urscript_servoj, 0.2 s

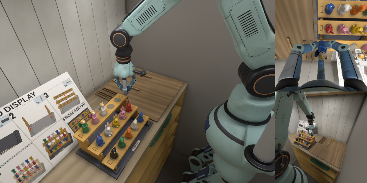R joints -19 25 101 -3 49 -42, 469 155 190, 0 -1 -100, 46 89 -1, 17, tips 0 -15 146, 15 9 146, -14 8 146. Torso joints 309. Base. Camera 118 630 643, 40 -67 -62, -86 -51 0
servoj([-0.3236, 0.4413, 1.7640, -0.0512, 0.8497, -0.7320])
rq_move(225)
set_thumb([0.000, -0.015, 0.146])
set_index([0.015, 0.009, 0.146])
set_middle([-0.014, 0.008, 0.146])
set_torso([0.309])
set_base([0.000, 0.000, 0.0000])

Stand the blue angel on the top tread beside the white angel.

servoj([-0.3919, 0.4948, 1.6188, -0.0440, 0.9427, -0.8551])
rq_move(251)
set_thumb([0.000, -0.005, 0.142])
set_index([0.002, 0.002, 0.140])
set_middle([-0.001, 0.001, 0.139])
